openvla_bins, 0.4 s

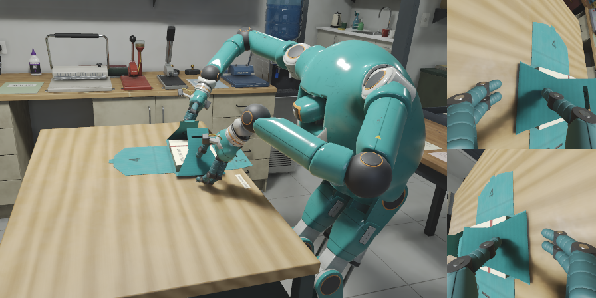R -137 -74 1411, -38 87 -30, -22 23 95, 66, tips 0 -42 146, 12 41 147, -12 42 146. L -61 49 1111, -60 53 60, -17 -82 55, 66, tips 0 42 145, 12 -41 147, -12 -41 147. Base. Camera 1335, 4 -93 -36

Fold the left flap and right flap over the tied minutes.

129 128 121 105 130 124 135 128 128 128 128 128 128 128 128 128 126 122 134 156 128 135 134 128 128 128 128 128 128 128 128 128 128 128 128
